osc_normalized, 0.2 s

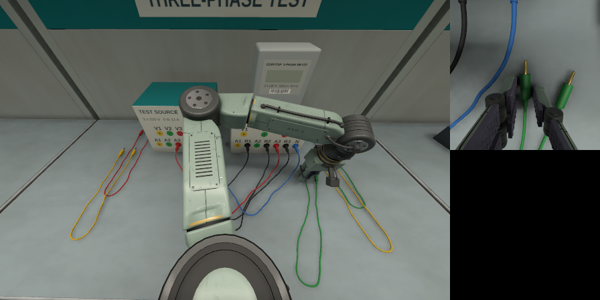R 557 -299 22, 21 -1 -98, -3 -100 0, 19. Base. Head 0 46. Camera 236 0 487, 70 0 -72, 0 -100 0

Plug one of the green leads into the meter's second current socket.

[-0.001, 0.002, -0.006, 0.000, 0.000, 0.000, 1.00, 0.000, 0.000, 0.000, 0.000, 0.000]
